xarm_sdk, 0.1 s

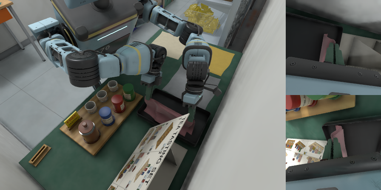R 463 -36 97, 21 -40 -89, -23 87 -44, 3. L 672 20 99, 35 -34 -87, 21 -88 43, 2. Base. Camera 833 -352 729, -49 38 -78, 65 76 -4
right.set_servo_cartesian([463.2, -35.6, 97.4, -153.7, 5.1, -162.7])
right.set_gripper_position(26)
left.set_servo_cartesian([672.1, 20.1, 99.4, 153.8, -13.9, 20.1])
left.set_gripper_position(18)
base.move(0.0, 0.0, 0.0)

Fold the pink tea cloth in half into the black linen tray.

right.set_servo_cartesian([462.8, -34.5, 96.1, -153.7, 5.1, -162.7])
right.set_gripper_position(5)
left.set_servo_cartesian([671.7, 21.5, 98.1, 153.9, -14.0, 20.1])
left.set_gripper_position(0)
base.move(0.3, -0.1, 0.0)
